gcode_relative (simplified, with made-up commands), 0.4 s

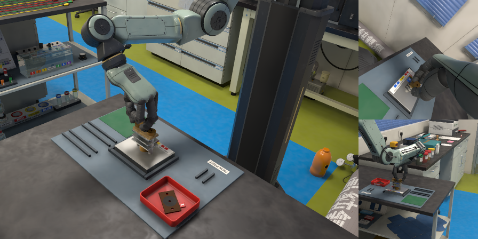R 579 -15 114, 0 0 -100, -22 98 0, 18, tips 19 34 149, 32 68 151, 8 74 150, -13 48 80. Base. Camera 1066 584 641, -61 -57 -56, -71 70 8

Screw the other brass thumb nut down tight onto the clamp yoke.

G91 G1 X0.2 Y0.3 Z0.0 A0.0 B0.0 C-1.5 S0.4
M100 (thumb) 2.0 18.8 -4.8
M100 (index) -1.7 -4.2 -3.1
M100 (middle) -1.0 -8.0 -3.0
M100 (ring) 0.0 -0.2 -2.9
